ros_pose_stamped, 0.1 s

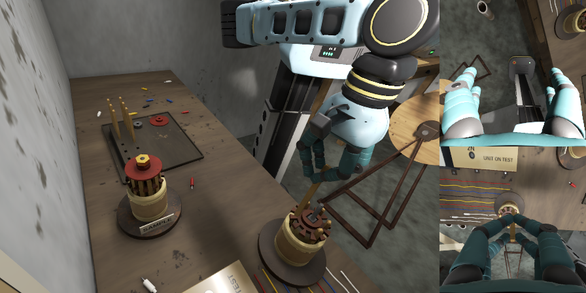R 583 -254 1152, -1 0 -100, -87 -50 1, 0, tips 19 -5 131, 19 8 131, -19 11 131, -19 -11 131. L 422 151 1258, 0 0 -100, 0 -100 0, 112, tips 19 66 131, 19 -66 131, -19 -66 131, -19 66 131. Base. Camera 819 -469 1390, -76 13 -63, 7 99 11
right_pose: {position: {x: 0.5828, y: -0.2541, z: 1.1518}, orientation: {x: 0.865, y: -0.501, z: -0.003, w: 0.003}}
right_gripper: {position: 0.0000}
right_thumb: {thumb_x: 0.0186, thumb_y: -0.0051, thumb_z: 0.1307}
right_index: {index_x: 0.0186, index_y: 0.0079, index_z: 0.1307}
right_middle: {middle_x: -0.0186, middle_y: 0.0107, middle_z: 0.1314}
right_ring: {ring_x: -0.0186, ring_y: -0.0115, ring_z: 0.1313}
left_pose: {position: {x: 0.4217, y: 0.1512, z: 1.2584}, orientation: {x: 1.000, y: 0.000, z: 0.002, w: 0.001}}
left_gripper: {position: 0.1117}
left_thumb: {thumb_x: 0.0186, thumb_y: 0.0661, thumb_z: 0.1310}
left_index: {index_x: 0.0186, index_y: -0.0661, index_z: 0.1310}
left_middle: {middle_x: -0.0186, middle_y: -0.0661, middle_z: 0.1310}
left_ring: {ring_x: -0.0186, ring_y: 0.0661, ring_z: 0.1310}
base: {forward: 0.0000, left: 0.0000, turn_left: 0.000}

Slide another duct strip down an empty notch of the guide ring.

right_pose: {position: {x: 0.5949, y: -0.2383, z: 1.1383}, orientation: {x: 0.866, y: -0.501, z: 0.003, w: -0.001}}
right_thumb: {thumb_x: 0.0186, thumb_y: -0.0029, thumb_z: 0.1298}
right_index: {index_x: 0.0186, index_y: 0.0039, index_z: 0.1293}
right_middle: {middle_x: -0.0186, middle_y: 0.0036, middle_z: 0.1290}
right_ring: {ring_x: -0.0186, ring_y: -0.0051, ring_z: 0.1291}
left_pose: {position: {x: 0.4214, y: 0.1516, z: 1.2584}, orientation: {x: 1.000, y: 0.000, z: 0.003, w: 0.001}}
